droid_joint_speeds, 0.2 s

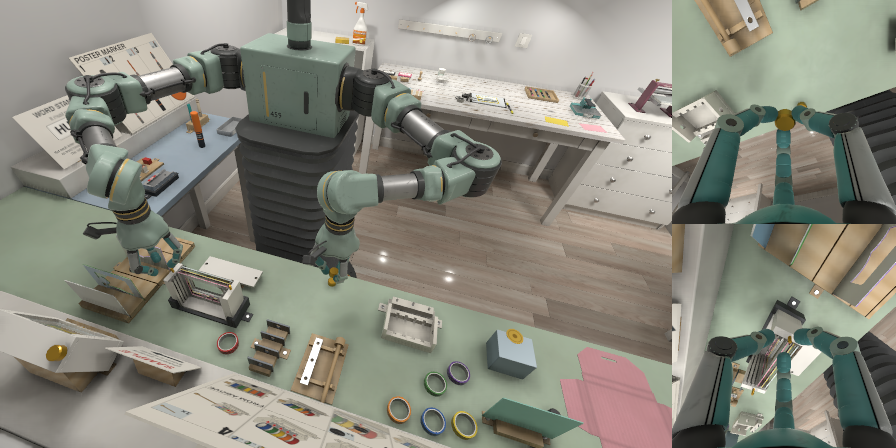R joints 92 24 -98 79 -118 100 24, 575 -127 157, -1 1 -100, -100 0 1, 27, tips 0 -21 147, 19 11 146, -19 11 147. L joints 84 52 -90 114 -129 106 -55, 449 254 144, 1 0 -100, 11 -99 0, 20, tips 0 19 146, 15 -8 147, -15 -10 145. Torso joints 417. Base. Camera 911 360 742, -71 -17 -68, -29 95 6

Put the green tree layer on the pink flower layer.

[0.05, 0.35, -0.10, -0.19, 0.07, -0.06, -0.56, 0.81, 0.000, 0.000, 0.000, 0.000, 0.000, 0.000, 0.000, 0.000, 0.000, 0.00, 0.00, 0.00, 0.00, 0.00, 0.00, 0.00, 0.96, 0.000, 0.000, 0.000, 0.000, 0.000, 0.000, 0.000, 0.000, 0.000, 0.000, 0.000, 0.000, 0.00]
